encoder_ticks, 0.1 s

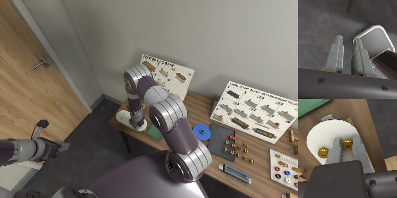R joints -12 52 22 101 -2 6 168, 403 -115 59, 0 0 -100, -43 90 0, 19. L joints 30 -3 27 131 55 28 58, 331 245 294, 30 -26 -92, -67 -74 -1, 18. Torso joints 857. Base. Head -23 53. Camera 11 -28 885, 56 -24 -80, -39 -92 0
1908,2638,2297,3192,2027,2111,3964,19,2385,2013,2352,3542,2673,2362,2707,18,857,0,0,2048,1788,2648

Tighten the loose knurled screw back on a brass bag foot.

1908,2641,2296,3188,2053,2119,3740,29,2385,2014,2352,3542,2672,2363,2707,18,857,0,0,2048,1789,2648
